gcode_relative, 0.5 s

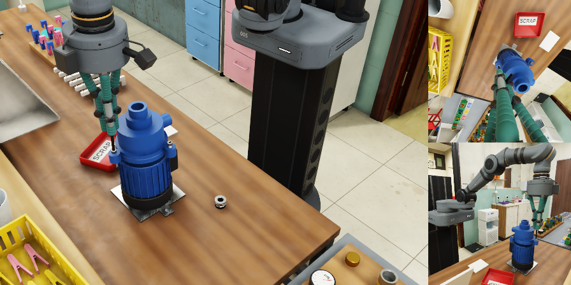R 677 68 223, 1 -1 -100, -47 -88 0, 4. Base. Camera 1048 639 732, -58 -50 -64, -66 75 1

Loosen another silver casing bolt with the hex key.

G91 G1 X-0.3 Y0.2 Z0.1 A-0.6 B0.3 C61.1 S0.0
